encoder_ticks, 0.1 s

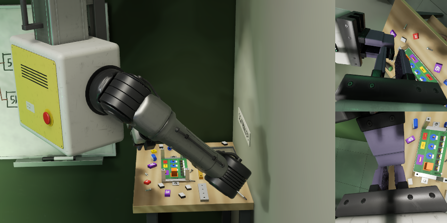R joints 44 21 -82 126 30 -64 -154, 318 98 153, 21 67 -71, 95 -30 -1, 15. L joints 18 41 -33 127 85 -84 38, 333 126 170, -23 -67 -70, 21 67 -71, 21. Torso joints 456. Base. Camera -656 -1280 884, 58 74 -34, 78 -63 -2
2548,2284,1114,3484,2392,1315,296,15,2256,2518,1671,3487,3019,1088,2483,21,456,0,0,2048

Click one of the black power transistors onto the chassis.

2548,2284,1114,3484,2392,1315,296,10,2256,2518,1672,3488,3020,1088,2483,0,456,0,0,2048
